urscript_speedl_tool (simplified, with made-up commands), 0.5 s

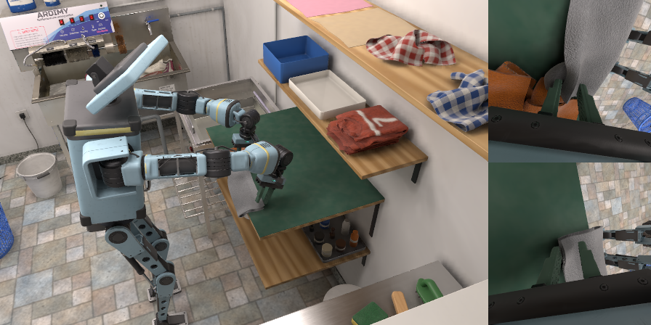R 12 1171 1172, -40 86 -30, -83 -48 -27, 28. L -74 1161 1441, -24 97 -8, -93 -25 -28, 26. Base. Camera 2092, -3 64 77, 100 5 0

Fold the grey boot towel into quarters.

right: speedl(in_tool([0.008, 0.004, -0.043, 0.03, 0.07, -0.11]), a=5)
right: rq_move(158)
left: speedl(in_tool([-0.002, -0.008, -0.041, 0.16, 0.00, 0.00]), a=5)
left: rq_move(168)
set_base([0.000, 0.000, 0.000])
